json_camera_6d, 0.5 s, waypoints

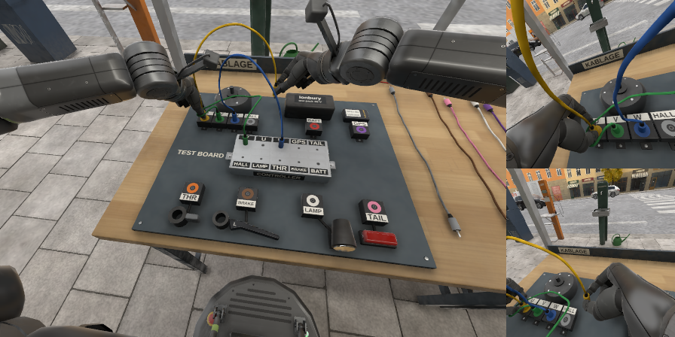R 63 -204 490, -64 34 69, 18 -81 56, 1, tips 14 36 125, 16 58 127, 7 45 66, -10 42 58, -22 41 53. L -143 -159 552, 22 48 85, 27 81 -52, 0, tips 14 -37 124, 17 -57 126, 6 -45 63, -10 -42 56, -22 -42 51. Base. Camera 418, -2 -57 -82
{"right": {"position": [0.063, -0.204, 0.490], "rotation": [-0.748, -0.478, -0.461, 0.176, -0.812, 0.557], "gripper": 0.001, "thumb": [0.014, 0.036, 0.125], "index": [0.016, 0.058, 0.127], "middle": [0.007, 0.045, 0.066], "ring": [-0.010, 0.042, 0.058], "little": [-0.022, 0.041, 0.053]}, "left": {"position": [-0.143, -0.159, 0.552], "rotation": [0.938, -0.342, -0.046, 0.269, 0.809, -0.523], "gripper": 0.000, "thumb": [0.014, -0.037, 0.124], "index": [0.017, -0.057, 0.126], "middle": [0.006, -0.045, 0.063], "ring": [-0.010, -0.042, 0.056], "little": [-0.022, -0.042, 0.051]}, "base": [0.000, 0.000, 0.000]}

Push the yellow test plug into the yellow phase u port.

{"right": {"position": [0.063, -0.204, 0.490], "rotation": [-0.748, -0.478, -0.461, 0.176, -0.812, 0.557], "gripper": 0.000, "thumb": [0.015, 0.044, 0.122], "index": [0.017, 0.050, 0.124], "middle": [0.007, 0.045, 0.066], "ring": [-0.010, 0.042, 0.058], "little": [-0.021, 0.041, 0.052]}, "left": {"position": [-0.143, -0.161, 0.551], "rotation": [0.940, -0.337, -0.052, 0.262, 0.810, -0.525], "gripper": 0.000, "thumb": [0.020, -0.074, 0.104], "index": [0.024, -0.019, 0.103], "middle": [0.006, -0.045, 0.063], "ring": [-0.010, -0.042, 0.056], "little": [-0.022, -0.042, 0.051]}, "base": [0.000, 0.000, 0.000]}
